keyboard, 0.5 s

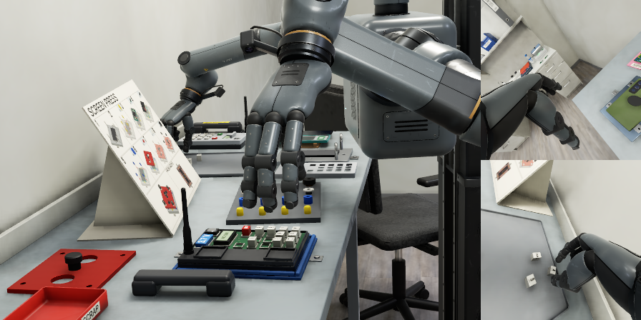R -199 419 1981, -2 100 -3, -80 -3 -60, 15, tips 17 25 123, 25 68 125, 6 44 74, -13 40 66. L 31 212 783, 1 100 -2, 41 1 91, 96, tips 17 13 122, 29 -106 123, 6 -107 125, -18 -107 121. Base. Camera 460, -1 23 97, 100 6 0

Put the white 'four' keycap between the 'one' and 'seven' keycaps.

R> d1 f15 s2 x1
